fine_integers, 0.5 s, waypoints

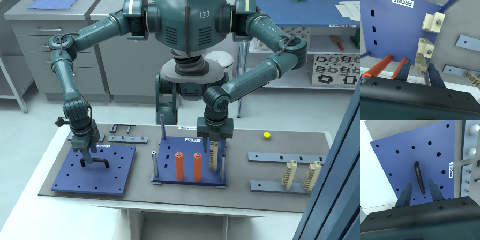R 547 -309 97, 0 0 -100, -100 0 0, 42. L 522 113 132, 1 0 -100, 1 100 0, 44. Base. Camera 1233 100 901, -74 -10 -67, -10 99 -4
54696,-30907,9742,-22250,22169,-26,4228,52223,11315,13231,106,31355,45,4364,0,0,0

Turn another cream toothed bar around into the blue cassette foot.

54670,-30902,9771,-22249,22169,-30,4228,54002,19196,20994,105,31347,30,4664,-13,2,0
